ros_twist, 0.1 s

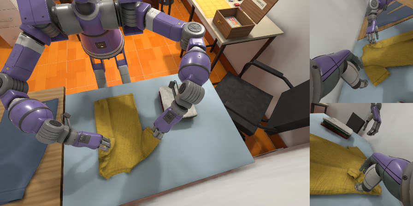R 572 -75 56, 6 16 -99, 37 91 17, 42, tips 15 18 125, 21 75 125, 4 75 125, -13 76 122. L 597 204 152, 0 0 -100, -47 88 0, 40, tips 15 -19 124, 21 -74 126, 3 -74 125, -13 -75 122. Base. Camera 786 101 758, -45 15 -88, 26 97 4

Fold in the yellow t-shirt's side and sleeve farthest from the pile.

right_twist: {linear: {x: 0.000, y: 0.000, z: -0.030}, angular: {x: 0.00, y: 0.00, z: -0.09}}
right_gripper: {position: 0.042}
right_thumb: {thumb_x: 0.000, thumb_y: 0.000, thumb_z: 0.000}
right_index: {index_x: 0.000, index_y: 0.000, index_z: 0.000}
right_middle: {middle_x: 0.000, middle_y: 0.000, middle_z: 0.000}
right_ring: {ring_x: 0.000, ring_y: 0.000, ring_z: 0.000}
left_twist: {linear: {x: 0.000, y: 0.000, z: 0.000}, angular: {x: 0.00, y: 0.00, z: 0.00}}
left_gripper: {position: 0.040}
left_thumb: {thumb_x: 0.000, thumb_y: 0.000, thumb_z: 0.000}
left_index: {index_x: 0.000, index_y: 0.000, index_z: 0.000}
left_middle: {middle_x: 0.000, middle_y: 0.000, middle_z: 0.000}
left_ring: {ring_x: 0.000, ring_y: 0.000, ring_z: 0.000}
cmd_vel: {linear: {x: 0.000, y: 0.000}, angular: {z: 0.00}}
